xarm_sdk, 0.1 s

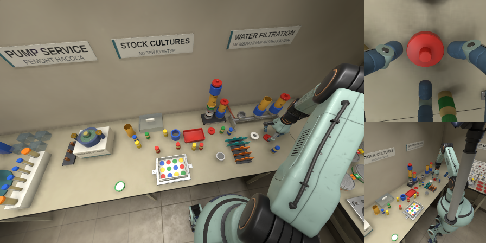R 373 -405 41, 0 0 -100, 74 -67 0, 57, tips 0 -37 147, 31 18 146, -31 18 146. Base. Head -9 54. Camera 42 199 770, 58 -9 -81, -15 -99 0
arm.set_servo_cartesian([372.9, -405.1, 41.1, -180.0, -0.3, 47.9])
arm.set_gripper_position(338)
arm.move_thumb(0.0, -36.6, 146.8)
arm.move_index(31.5, 18.3, 146.4)
arm.move_middle(-31.0, 18.1, 146.2)
base.move(0.0, 0.0, 0.0)
head.move(-8.6, 54.4)

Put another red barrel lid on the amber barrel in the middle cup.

arm.set_servo_cartesian([373.0, -404.2, 26.1, -180.0, -0.3, 47.9])
arm.set_gripper_position(340)
arm.move_thumb(0.0, -36.7, 146.1)
arm.move_index(31.8, 18.6, 146.1)
arm.move_middle(-31.2, 18.3, 146.3)
base.move(0.0, -0.2, 0.0)
